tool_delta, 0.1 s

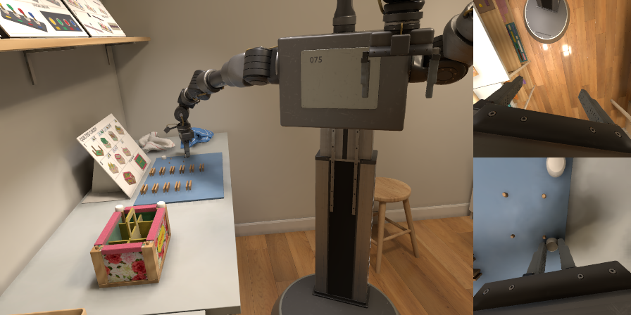R -293 549 1623, 0 100 0, -31 0 95, 24. L 323 137 707, 0 100 0, 91 0 -41, 110. Base. Camera 576, -3 34 94, 100 8 0

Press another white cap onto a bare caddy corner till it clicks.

R501499491500500500476 L500500500 B500500500
